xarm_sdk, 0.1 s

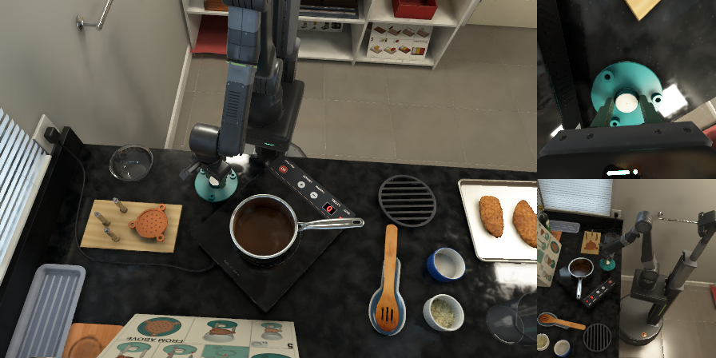R 411 -58 32, 0 1 -100, -42 -91 0, 46. Base. Camera 868 199 1010, -45 -9 -89, -24 97 3
arm.set_servo_cartesian([410.9, -58.5, 31.5, -179.8, 0.3, -24.9])
arm.set_gripper_position(358)
base.move(0.0, 0.0, 0.0)

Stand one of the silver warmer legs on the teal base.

arm.set_servo_cartesian([410.9, -58.0, 39.0, -179.8, 0.2, -24.9])
arm.set_gripper_position(397)
base.move(0.1, 0.2, 0.0)
